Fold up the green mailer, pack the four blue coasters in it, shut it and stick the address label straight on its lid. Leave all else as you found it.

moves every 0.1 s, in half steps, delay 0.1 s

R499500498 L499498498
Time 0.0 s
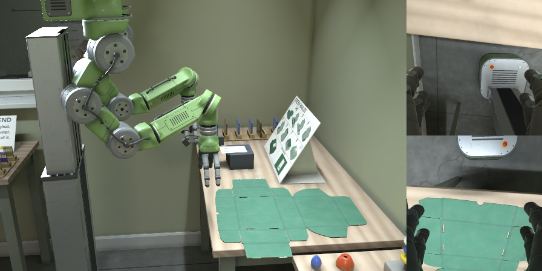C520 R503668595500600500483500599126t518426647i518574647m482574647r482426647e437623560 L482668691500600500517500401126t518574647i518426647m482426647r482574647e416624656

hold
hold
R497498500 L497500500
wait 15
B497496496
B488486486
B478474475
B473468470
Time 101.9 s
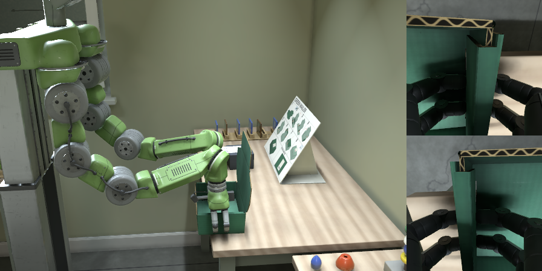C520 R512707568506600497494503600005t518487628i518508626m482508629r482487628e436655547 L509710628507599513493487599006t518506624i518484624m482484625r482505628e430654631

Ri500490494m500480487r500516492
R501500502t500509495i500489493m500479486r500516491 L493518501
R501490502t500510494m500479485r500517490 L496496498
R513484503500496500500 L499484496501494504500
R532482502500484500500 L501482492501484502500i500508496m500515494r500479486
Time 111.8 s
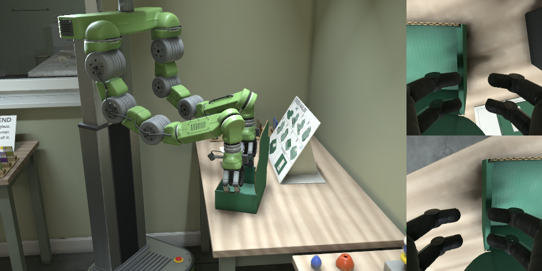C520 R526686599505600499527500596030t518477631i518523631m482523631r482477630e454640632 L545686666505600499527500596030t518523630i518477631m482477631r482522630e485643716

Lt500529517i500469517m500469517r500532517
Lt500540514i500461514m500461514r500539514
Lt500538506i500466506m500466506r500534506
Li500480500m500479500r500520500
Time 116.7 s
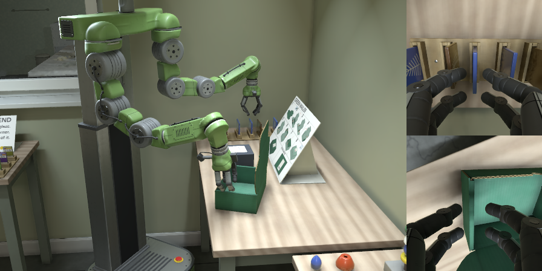C520 R521683605520595523522473594030t518477647i518523647m482523647r482477647e445642630 L560677803500600500400500494020t518518646i518482646m482482646r482518646e496632762

Re502508499 L491522502500498484500e502498499
L487546506502496470500
R496498501 L485552504503498475500
L491540502
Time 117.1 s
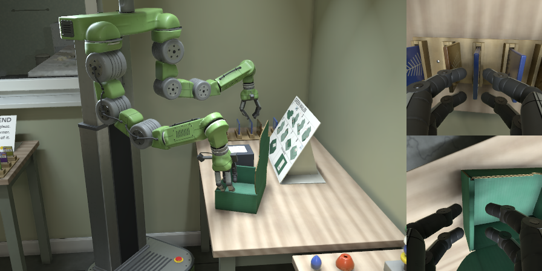C520 R521683605520595523522473594030t518477647i518523647m482523647r482477647e445643630 L559683803512599501401512492020t518518646i518482646m482482646r482518646e491634761

L498528501500500497500
L499524498
L496518498
L492516499t500498500i500502500m500502500r500498500
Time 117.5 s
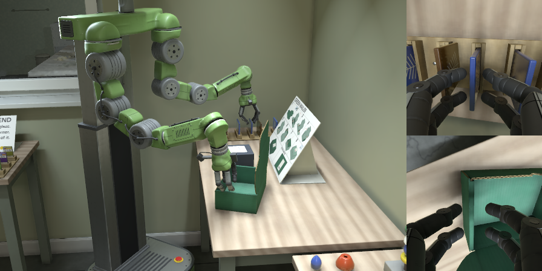C520 R521683605520595523522473594030t518477647i518523647m482523647r482477647e445643630 L559689803514599501401514492020t518518646i518482646m482482646r482518646e488639759

L492510499t500496500i500505500m500505500r500496500
hold
Lt500496500i500505500m500505500r500496500
Lt500496500i500505500m500505500r500496500
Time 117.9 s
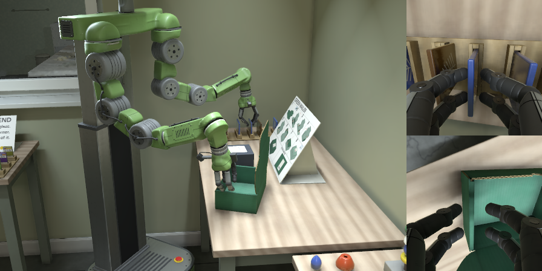C520 R521683605520595523522473594030t518477647i518523647m482523647r482477647e445643630 L558691803514599501401514492011t518514646i518486647m482487647r482514646e487640759

Lt500496500i500505500m500505500r500496500
Lt500496500i500505500m500505500r500496500
Lt500498500i500505500m500505500r500495500
Lt500496498i500507497m500506497r500494497
Lt500487494i500519490m500519490r500481491
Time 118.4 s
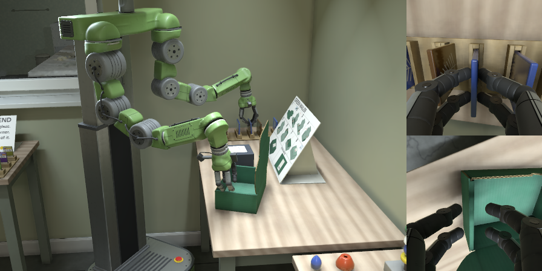C520 R521683605520595523522473594030t518477647i518523647m482523647r482477647e445643630 L558691803514599501401514492005t518511647i518490647m482490647r482511647e487640759

Lt500479488i500530481m500530481r500470482
Lt500477487i500533479m500533479r500467479
L497494500i500532479
L497478500
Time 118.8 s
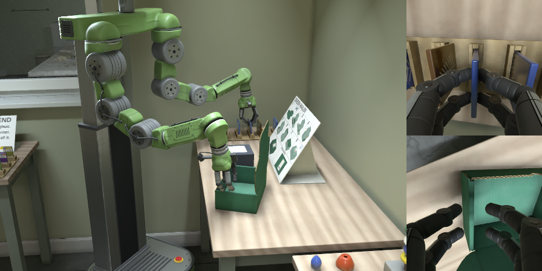C520 R521683605520595523522473594030t518477647i518523647m482523647r482477647e445643630 L558691803514599501401514492001t518509646i518492646m482492646r482509646e487640759

L497462500m500532480
L500452500
L498450491
L501438453
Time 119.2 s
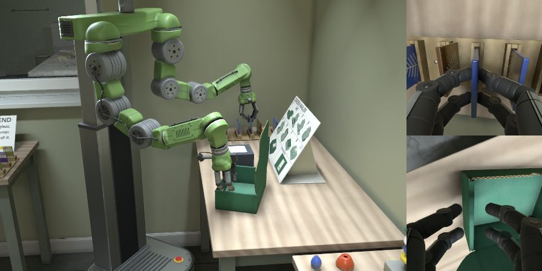C520 R521683605520595523522473594030t518477647i518523647m482523647r482477647e445643630 L558683803514599501401514492001t518509646i518492646m482492646r482509646e487637759

L503432408500502500500
L505438375496510498500
L504450365493522495500
L503466364489534493500
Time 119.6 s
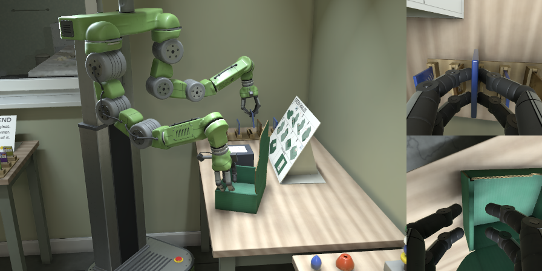C520 R521683605520595523522473594030t518477647i518523647m482523647r482477647e445643630 L559672781516599499401516499001t518509646i518492646m482492646r482509646e483633750

L506478364488542492500
L505484363485546491500
L505484360484548490500
L503484361486548489500
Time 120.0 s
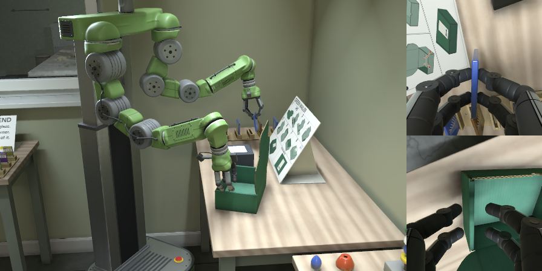C520 R521683605520595523522473594030t518477647i518523647m482523647r482477647e445643630 L561668753519597485406523527001t518509646i518492646m482492646r482509646e478632743

L500484361486548489500
L490486361485548491500
L482488363485548491500
L472492363486548489500
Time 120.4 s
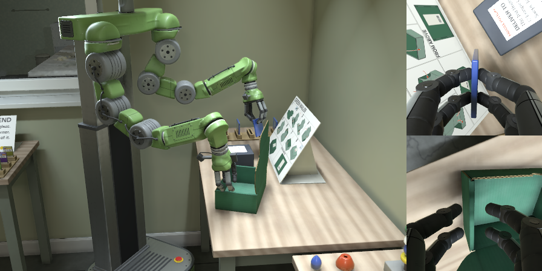C520 R521683605520595523522473594030t518477647i518523647m482523647r482477647e445643630 L560665725519594471422532553001t518509646i518492646m482492646r482509646e475632739

L463496365486548489500
L456496366484548490500
L456498366484548490500
L453498366484548490500
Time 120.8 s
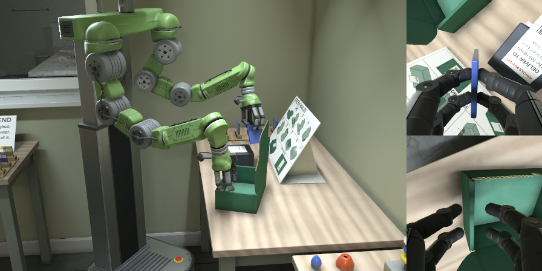C520 R521683605520595523522473594030t518477647i518523647m482523647r482477647e445643630 L553665701515590458442542570001t518509646i518492646m482492646r482509646e472634737

L454500367486548489500
L457504367487548490500
L460512368487548490500
L464522372485546491500
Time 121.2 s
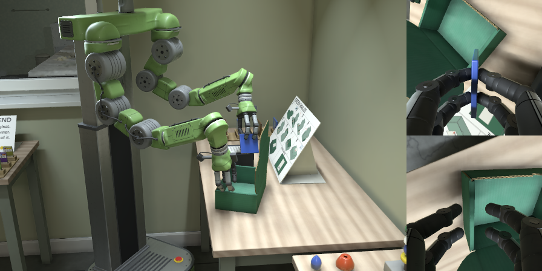C520 R521683605520595523522473594030t518477647i518523647m482523647r482477647e445643630 L543666670504585447474552581001t518509646i518492646m482492646r482509646e473637732

L466534376485544491500
L472546379485542491500
L476556381487542490500
L478562384487542490500
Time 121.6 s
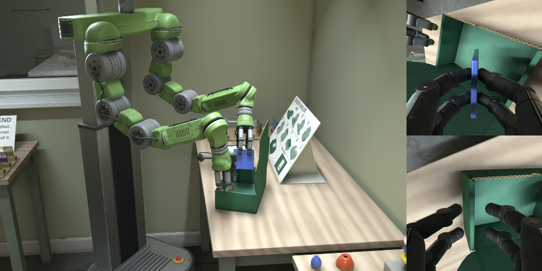C520 R521683605520595523522473594030t518477647i518523647m482523647r482477647e445643630 L537675645491580441502560580001t518509646i518492646m482492646r482509646e480641724

L477566390484538490500
L480572415473526496500
L486576444467512504500
L492568471471504505500
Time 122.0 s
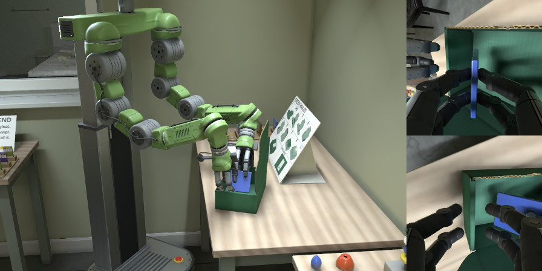C520 R521683605520595523522473594030t518477647i518523647m482523647r482477647e445643630 L534688628481573434518569570001t518509646i518492646m482492646r482509646e484644718

L496552485481500502500
L496530495
hold
L498500501
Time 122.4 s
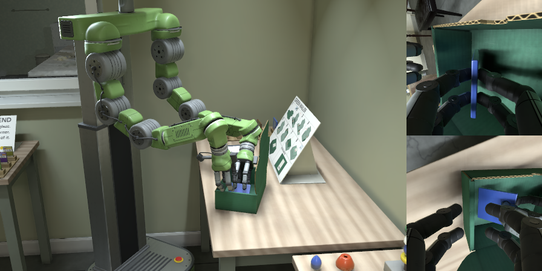C520 R521683605520595523522473594030t518477647i518523647m482523647r482477647e445643630 L533697625479565427517576562001t518509646i518492646m482492646r482509646e485649718

hold
Lt500483491i500525486m500525486r500475486
L500504503502500499500t500494497i500509496m500509496r500491496
L499508506506500498500t500501500i500499500m500499500r500501500
L499512508513500497500t500501500i500499500m500499500r500501500
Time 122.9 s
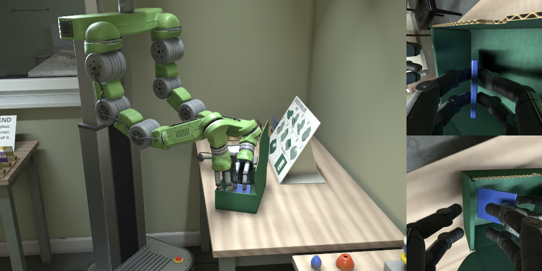C520 R521683605520595523522473594030t518477647i518523647m482523647r482477647e445643630 L533698625480566427518576563002t518510646i518491646m482492646r482510646e485649718

L500512510517500496500t500501500i500498500m500498500r500501500
L501512507523500494500t500502500i500498500m500498500r500501500
L501512504527500491500t500505500i500493500m500493500r500505500
L499512498529500492500t500513500i500487500m500487500r500512500
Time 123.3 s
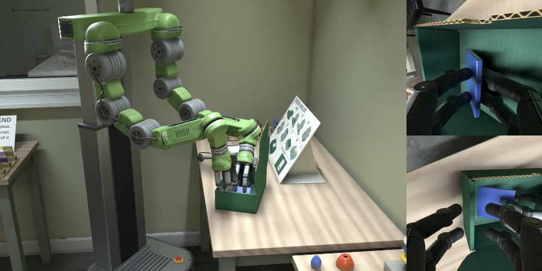C520 R521683605520595523522473594030t518477647i518523647m482523647r482477647e445643630 L533701626482575437520566573008t518513646i518489646m482489646r482513647e486647715

L497514497532500492500t500520499i500483500m500483500r500519499
L495508494534500491500t500522498i500484500m500484500r500522498
L495506494535500489500t500517498i500489500m500489500r500512499
L496504498535500489500t500512499r500504500
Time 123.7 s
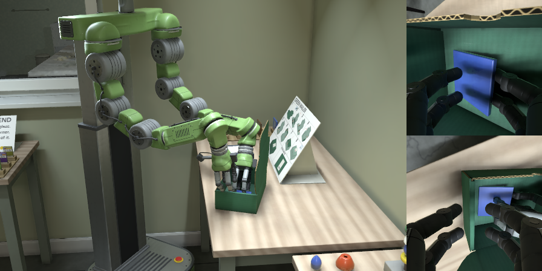C520 R521683605520595523522473594030t518477647i518523647m482523647r482477647e445643630 L533704626487588455524547585046t518534645i518472646m482472646r482533646e487643708

L498504504535500489500t500506501i500502500m500502500
L499504506534500491500t500491501i500515497m500515497r500487499
L501502504529500492500t500479498i500527492m500527492r500474494
L501500504521500494500t500471493i500535485m500535485r500464487
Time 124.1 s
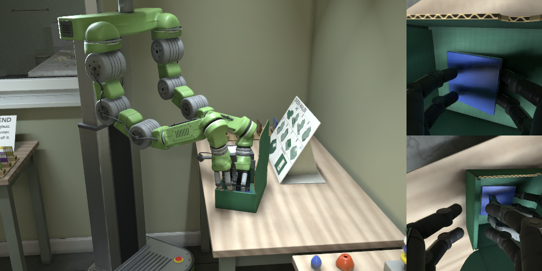C520 R521683605520595523522473594030t518477647i518523647m482523647r482477647e445643630 L533705627493597478526523594042t518535645i518477645m482476645r482530646e489638700

L500498510515500496500t500483496i500521492m500522492r500475492
L499490514t500488498i500512498m500514497r500483495
L500478516507500499500t500494500i500505501m500506501r500491498
L502480512t500498501i500501502m500501502r500496500
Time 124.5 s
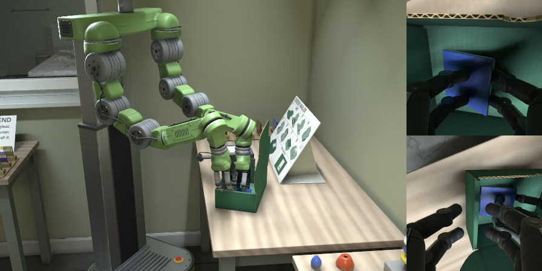C520 R520683605520595523522473594030t518477647i518523647m482523647r482477647e445643630 L534702628496599485526516595021t518524644i518487642m482486642r482520644e489635698

Lt500502501i500498501m500499501r500501500
Lt500505501i500495502m500496501r500504501
Lt500505501i500494502m500495502r500505501
Lt500502501i500488503m500488503r500506502
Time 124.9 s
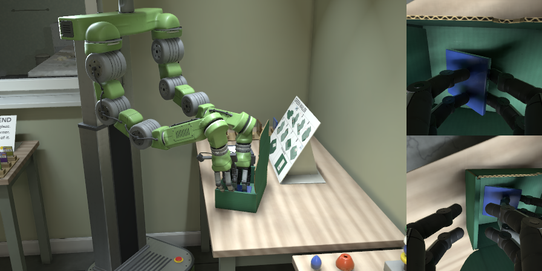C520 R521683605520595523522473594030t518477647i518523647m482523647r482477647e445643630 L534700629496599486526514595025t518525646i518485644m482485644r482522645e489635698

Lt500506501i500485502m500485502r500511501
Li500487501m500487501r500511501
L497496503r500510500
Lr500503500
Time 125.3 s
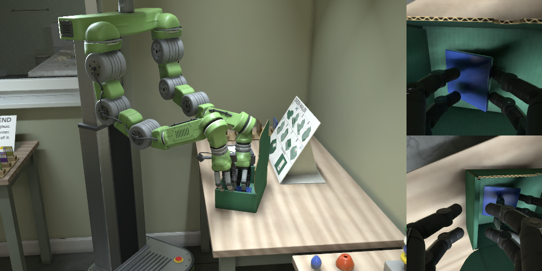C520 R521683605520595523522473594030t518477647i518523647m482523647r482477647e445643630 L534700629496599487527514595043t518531647i518472647m482472647r482531647e489635698

Lr500499500
Lr500497500
hold
L500476516499500496500t500494500i500506500m500506500r500495500
L499436540497500487500t500489500i500511500m500511500r500490500
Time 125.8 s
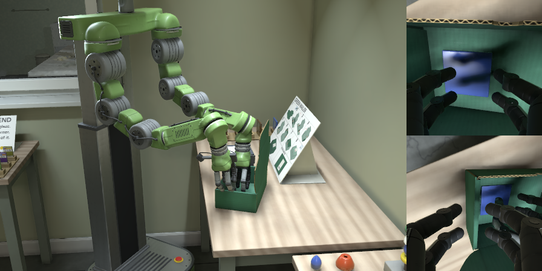C520 R521683605520595523522473594030t518477647i518523647m482523647r482477647e445643630 L534700629496599487527514595048t518532647i518468647m482468647r482533647e488635699

L500408567495500484500t500488500i500512500m500512500r500487500
L508406589495500491500t500499500i500504500m500504500r500494500
L516418603496498498500t500493498i500510497m500511497r500489497
L528430611496496501500t500497500i500502500m500502500r500497500
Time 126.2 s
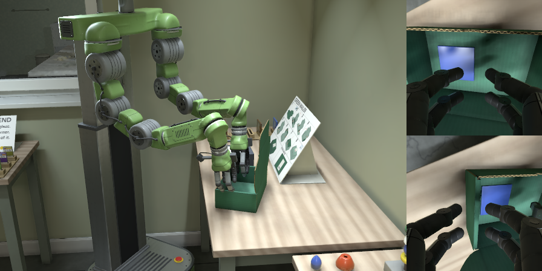C520 R521683605520595523522473594030t518477647i518523647m482523647r482477647e445643630 L535682643504598483528515595028t518523647i518478647m482478647r482522647e482634712

L533448617498486504500t500494499i500507498m500507498r500492498
R500500500 L541466624501472504500t500487495i500518493m500518493r500481493
Re502498499 L544482627504462505500t500499500i500502500m500502500r500498500e498506542
L546490630504458505500t500503501i500495502m500495502r500505502e500508538
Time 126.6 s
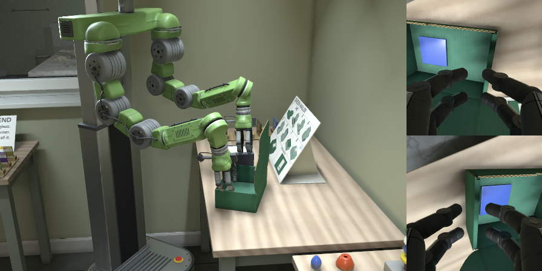C520 R521683605520595523522473594030t518477647i518523647m482523647r482477647e445643630 L542673663505598481518518597012t518515645i518487644m482487644r482513644e480632721

L546494630505456506500t500507503e503504536
L546492630505456506500i500494502m500494502e510502531
L546494630504456505500i500498501e513502528
L547494632504456505500e517496527
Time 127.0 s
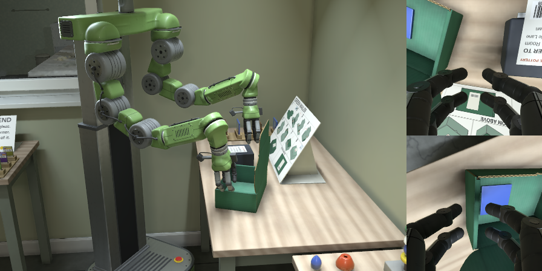C520 R521683605520595523522473594030t518477647i518523647m482523647r482477647e445643630 L552671692506599485484516597019t518518646i518482646m482483646r482517646e481634730

L544494631504456505500e521492526
L542494631504456505500
L536494633504456505500
L530496635504454505500
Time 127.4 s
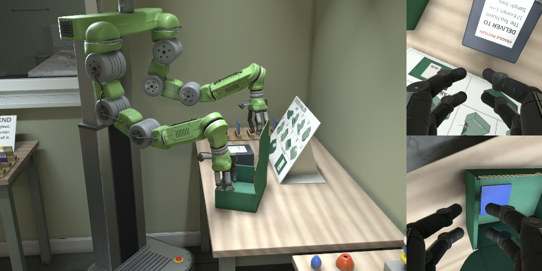C520 R521683605520595523522473594030t518477647i518523647m482523647r482477647e445643630 L562670719507599488455514588020t518518646i518482646m482482646r482518646e485631736

L524498635504454505500
L517498635504452505500
L513498636504452505500
L511498638504452505500
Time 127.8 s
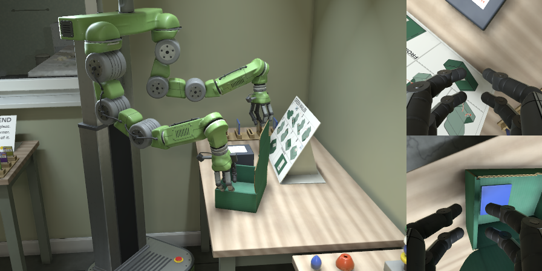C520 R521683605520595523522473594030t518477647i518523647m482523647r482477647e445643630 L566670743506599491432511572020t518518646i518482646m482482646r482518646e488629741

L514500635505452503500
L516500634505452503500
L524502628504454505500
L536506620504454505500
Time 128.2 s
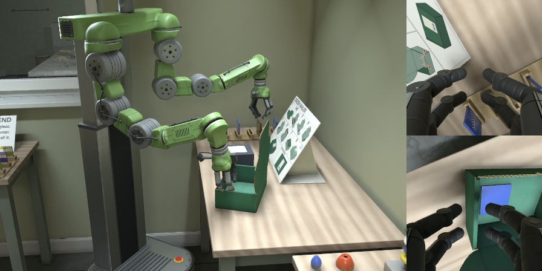C520 R521683605520595523522473594030t518477647i518523647m482523647r482477647e445643630 L570670773505600495410506542020t518518646i518482646m482482646r482518646e497625753

L550512609504454505500
Re502498499 L566518598505456503500e581478555
L576518585505460503500
L578520574504462502500
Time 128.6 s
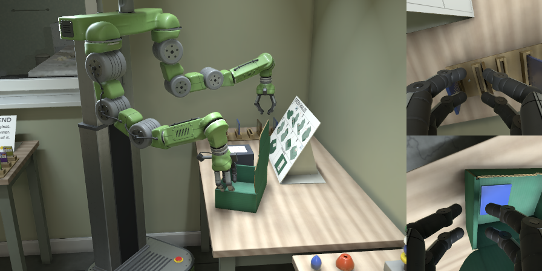C520 R521683605520595523522473594030t518477647i518523647m482523647r482477647e445643630 L579673793501600497401502516020t518518646i518482646m482482646r482518646e509621762

L569516560506466501500
L542508536504480499500
hold
hold
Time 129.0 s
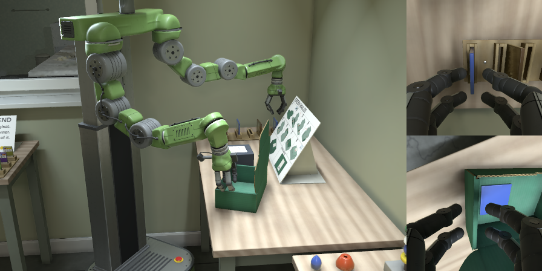C520 R521683605520595523522473594030t518477647i518523647m482523647r482477647e445643630 L593677806499600499400499494020t518518646i518482646m482482646r482518646e524611771

hold
hold
hold
L499502498
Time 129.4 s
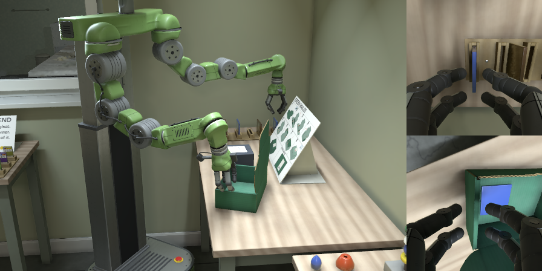C520 R521683605520595523522473594030t518477647i518523647m482523647r482477647e445643630 L593676805500600500400500494020t518518646i518482646m482482646r482518646e523612771

L497500497
hold
hold
hold
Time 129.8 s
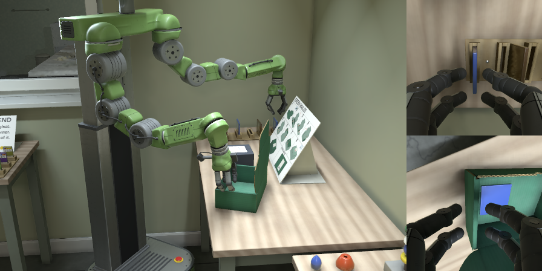C520 R521683605520595523522473594030t518477647i518523647m482523647r482477647e445643630 L593677805500600500400500494020t518518646i518482646m482482646r482518646e523612771

L496502501500498500500
L494520502
L495540504500496500500
L495550504
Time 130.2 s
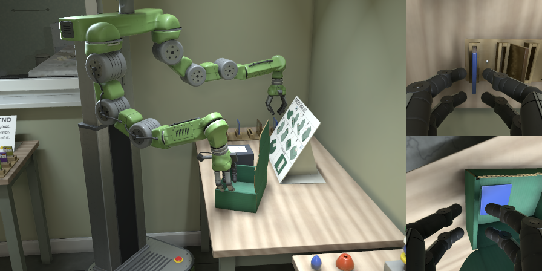C520 R521683605520595523522473594030t518477647i518523647m482523647r482477647e445643630 L593678805500600500400500493020t518518646i518482646m482482646r482518646e523613771

L495546504
L497540503
L497534500t500498500i500502500m500502500r500498500
L497520500t500496500i500505500m500504500r500496500
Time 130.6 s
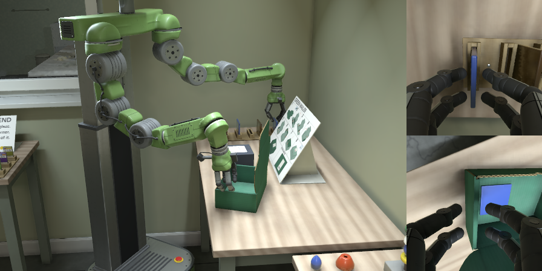C520 R521683605520595523522473594030t518477647i518523647m482523647r482477647e445643630 L592688806500600500400500492020t518518646i518482646m482482646r482518646e524616772

Lt500496500
Lt500496500i500505500m500504500r500496500
L496496498500498500500t500496500i500505500m500504500r500496500
Lt500496500i500505500m500504500r500496500
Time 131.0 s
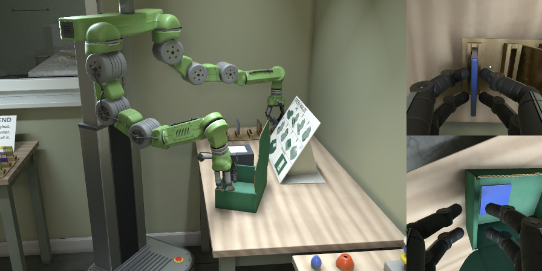C520 R521683605520595523522473594030t518477647i518523647m482523647r482477647e445643630 L593691806500600500400500492011t518514646i518487646m482486646r482514646e524617772

Lt500496500i500505500m500504500r500495500
Lt500501500i500501500m500505500r500495500
Lt500501500m500499500r500498500
Lt500491496i500514493m500513494r500488494
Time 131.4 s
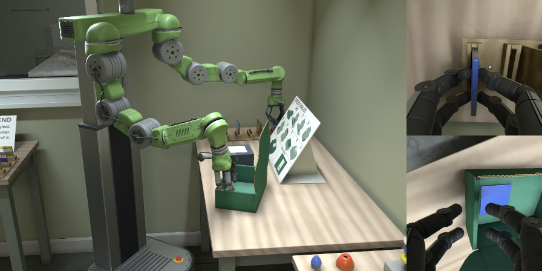C520 R521683605520595523522473594030t518477647i518523647m482523647r482477647e445643630 L592691806500600500400500491006t518511647i518489647m482489647r482510647e524617772

Lt500481491i500527486m500525486r500475486
Lt500475486i500534478m500534478r500467478
L497494500t500477487i500533479m500533480
L497478500m500532480r500468480
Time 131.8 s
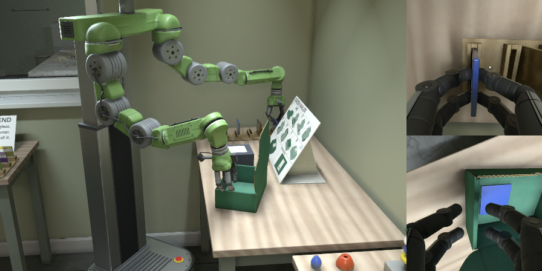C520 R521683605520595523522473594030t518477647i518523647m482523647r482477647e445643630 L592691806499600500400499491001t518509646i518492646m482491646r482509646e524617772

L497460500
Re502498499 L497450497e497492497
L492446493
L476420480
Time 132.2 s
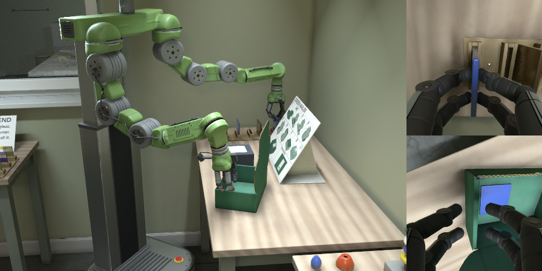C520 R521683605520595523522473594030t518477647i518523647m482523647r482477647e445643630 L593686806500600500400500491001t518509646i518492646m482491646r482508646e524615771

L457396463499502498500
L433406443495510497500
L418436427492520496500
Re503498500 L413470406489532493500e416532447
